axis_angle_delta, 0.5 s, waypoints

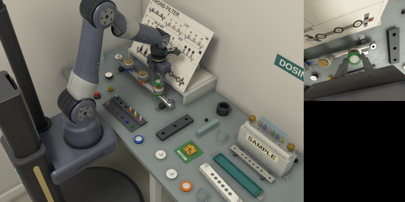R 461 13 923, -1 0 -100, 0 -100 0, 41. Base. Camera -233 -850 1892, 43 57 -70, 79 -61 -1

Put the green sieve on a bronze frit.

position: 0.0 -0.1 -0.9; gripper: 3.9
base: 0.0 0.0 0.0
